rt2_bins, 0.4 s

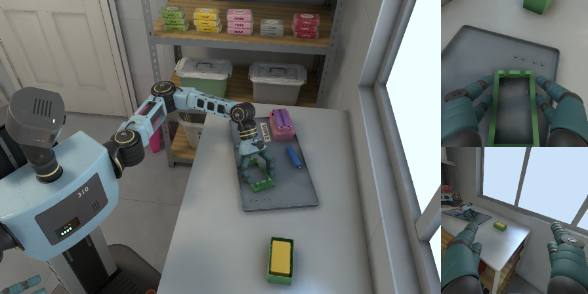R 413 -227 325, 51 86 -7, 84 -49 22, 112, tips 19 -66 131, 19 66 131, -19 66 131, -19 -66 131. L 393 506 30, 57 -30 -77, -46 -89 0, 66, tips 19 41 131, 19 -41 131, -19 -45 131, -19 44 131. Base. Camera 833 -207 987, -46 54 -70, 77 64 -1

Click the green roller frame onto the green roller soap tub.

0 128 128 128 128 128 128 0 128 128 128 128 128 128 128 128 128 128 128 128 138 119 149 129 129 121 94 128 130 128 128 126 128 128 127 128 128 129 128 128 128 128
